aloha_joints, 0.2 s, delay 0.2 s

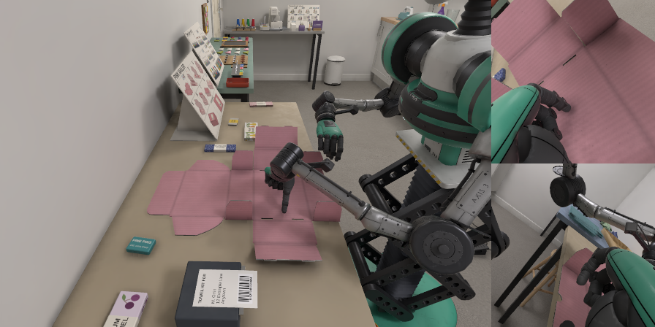R joints -14 36 -5 133 88 -72 -65, 269 -74 67, 0 44 -90, 1 90 44, 28, tips 16 17 107, 16 77 108, 6 43 74, -10 41 66, -21 39 60. L joints 32 24 -35 99 63 -82 -51, 435 36 14, 1 -1 -100, 0 100 -1, 66, tips 15 9 124, 15 -101 125, 6 -44 74, -10 -40 66, -21 -39 59. Torso joints 242. Base. Camera 530 701 560, 2 -84 -55, -100 -2 0
[0.566, 0.420, -0.613, 1.735, 1.108, -1.423, -0.885, 0.69, 0.015, 0.009, 0.124, 0.015, -0.101, 0.125, 0.006, -0.044, 0.074, -0.010, -0.040, 0.066, -0.021, -0.039, 0.059, -0.236, 0.621, -0.085, 2.315, 1.537, -1.265, -1.132, 0.29, 0.016, 0.017, 0.107, 0.016, 0.077, 0.108, 0.006, 0.043, 0.074, -0.010, 0.041, 0.066, -0.021, 0.039, 0.060, 0.242, 0.000, 0.000, 0.000]

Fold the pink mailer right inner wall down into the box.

[0.557, 0.417, -0.621, 1.705, 1.103, -1.411, -0.905, 0.53, 0.015, -0.007, 0.127, 0.016, -0.089, 0.127, 0.006, -0.043, 0.074, -0.010, -0.040, 0.065, -0.022, -0.039, 0.059, -0.106, 0.607, -0.130, 2.227, 1.549, -1.288, -1.114, 0.30, 0.016, 0.017, 0.107, 0.016, 0.077, 0.108, 0.006, 0.043, 0.074, -0.010, 0.041, 0.066, -0.021, 0.039, 0.060, 0.241, 0.000, 0.000, 0.000]
